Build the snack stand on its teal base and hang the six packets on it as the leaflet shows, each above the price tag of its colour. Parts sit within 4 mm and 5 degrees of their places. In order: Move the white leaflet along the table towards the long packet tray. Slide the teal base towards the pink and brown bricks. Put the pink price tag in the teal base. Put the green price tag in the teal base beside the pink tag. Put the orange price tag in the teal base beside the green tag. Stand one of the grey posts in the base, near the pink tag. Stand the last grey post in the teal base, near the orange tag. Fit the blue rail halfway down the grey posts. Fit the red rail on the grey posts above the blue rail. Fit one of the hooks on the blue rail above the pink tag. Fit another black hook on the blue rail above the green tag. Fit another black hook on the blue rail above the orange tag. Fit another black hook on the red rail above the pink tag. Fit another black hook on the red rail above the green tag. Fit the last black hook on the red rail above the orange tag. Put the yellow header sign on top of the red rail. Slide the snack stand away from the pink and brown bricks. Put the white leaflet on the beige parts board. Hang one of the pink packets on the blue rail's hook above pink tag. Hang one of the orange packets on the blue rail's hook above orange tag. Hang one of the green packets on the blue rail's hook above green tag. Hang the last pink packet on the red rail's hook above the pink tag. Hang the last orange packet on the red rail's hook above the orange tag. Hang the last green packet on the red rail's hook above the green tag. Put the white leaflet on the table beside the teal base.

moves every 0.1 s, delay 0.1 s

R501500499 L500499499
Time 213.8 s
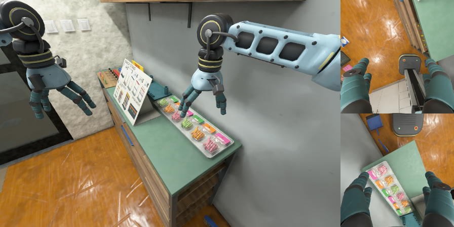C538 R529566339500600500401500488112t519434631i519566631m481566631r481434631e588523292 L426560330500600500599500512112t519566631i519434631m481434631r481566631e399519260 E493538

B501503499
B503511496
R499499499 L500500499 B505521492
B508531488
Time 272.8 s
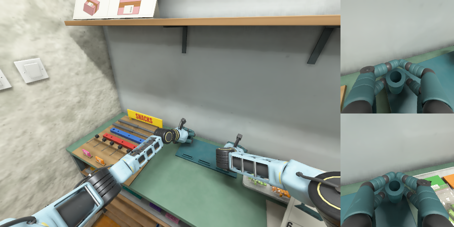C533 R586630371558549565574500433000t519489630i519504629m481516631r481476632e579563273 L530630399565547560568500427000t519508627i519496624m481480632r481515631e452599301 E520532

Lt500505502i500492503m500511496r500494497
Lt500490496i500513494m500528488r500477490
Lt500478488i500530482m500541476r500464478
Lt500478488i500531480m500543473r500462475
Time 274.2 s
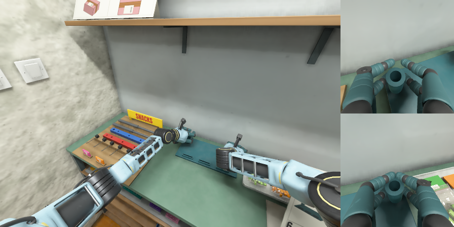C533 R586630371558549565574500433000t519489630i519504629m481516631r481476632e579563273 L530630399565547560568500427003t519511628i519492627m481479632r481516631e452599301 E520532

Lt500490495i500515491m500537479r500468481
Lt500497499i500506497m500529486r500477488
Lt500503502i500497502m500520492r500486494
Lt500509504i500488505m500510497r500495498
Lt500510504i500486506m500507498r500498499
Lt500505501i500492503m500511496r500494497
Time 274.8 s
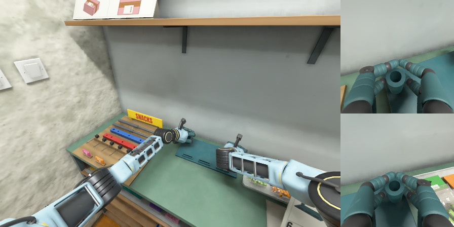C533 R586630371558549565574500433000t519489630i519504629m481516631r481476632e579563273 L530630399565547560568500427000t519511628i519494625m481479632r481516631e452599301 E520532

Lt500490495i500513493m500528487r500477489
Lt500478488i500530481m500541476r500464478
Lt500478488i500531480m500543473r500462475
Lt500488493i500518488m500540475r500465477
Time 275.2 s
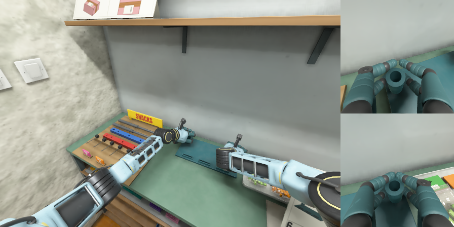C533 R586630371558549565574500433000t519489630i519504629m481516631r481476632e579563273 L530630399565547560568500427000t519508626i519496624m481480632r481515631e452599301 E520532

Lt500494498i500509495m500532483r500473485
Lt500500501i500501500m500524490r500482492
Lt500507503i500492504m500514495r500491497
Lt500510504i500485506m500507498r500498499
Ri501470477m501460472r501547471 Li500487505
Lt500497499i500502499m500520493r500485494
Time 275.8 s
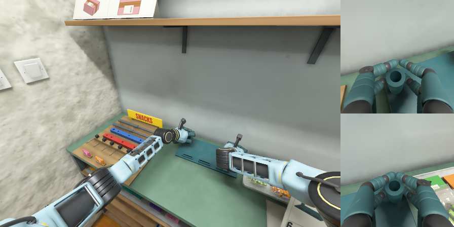C533 R586630371558549565574500433000t519489630i519504629m481516631r481476632e579563273 L530630399565547560568500427005t519513628i519492627m481479632r481516631e452599301 E520532

Lt500483492i500523487m500535482r500470484
Lt500476487i500533478m500544473r500461475
Lt500482490i500526483
Lt500490495i500515491m500537478r500468480
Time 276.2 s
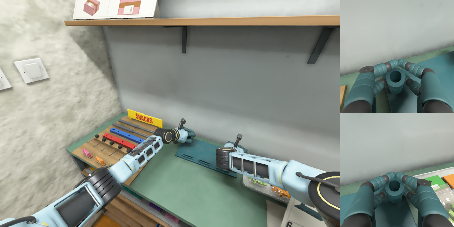C533 R586630371558549565574500433000t519489630i519504629m481516631r481476632e579563273 L530630399565547560568500427000t519507626i519497624m481480632r481515631e452599301 E520532

Lt500497499i500506497m500529486r500477488
Lt500503502i500497502m500520492r500486494
Lt500509504i500488505m500510497r500495498
Lt500510504i500486506m500507498r500498499
Lt500505502i500492503m500511496r500494497
Rt499521489m501460472r501547471 Lt500490495i500513493m500528487r500477489
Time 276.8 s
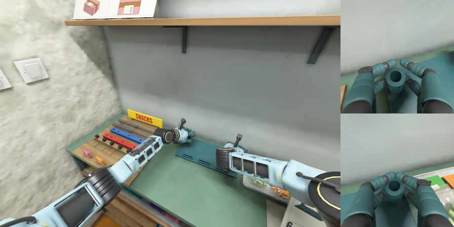C533 R586630371558549565574500433000t519489630i519504629m481516631r481476632e579563273 L530630399565547560568500427009t519514629i519489628m481479632r481517631e452599301 E520532

Lt500478488i500530481m500541476r500464478
Lt500478487i500531479m500543472r500462474
Lt500487493i500519488m500541475r500465477
Lt500494497i500510494m500533482r500473484
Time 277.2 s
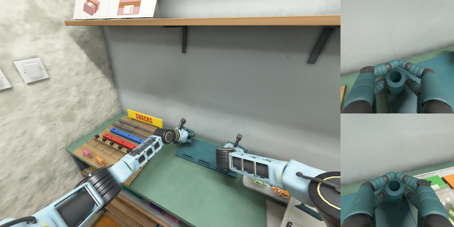C533 R586630371558549565574500433000t519489630i519504629m481516631r481476632e579563273 L531630399565547560568500427000t519507625i519497623m481480632r481514630e452599301 E520532

Lt500500501i500502499m500524489r500481491
Lt500506503i500493503m500514495r500491496
Lt500511504i500485506m500506498r500498499
Li500487505r500498499
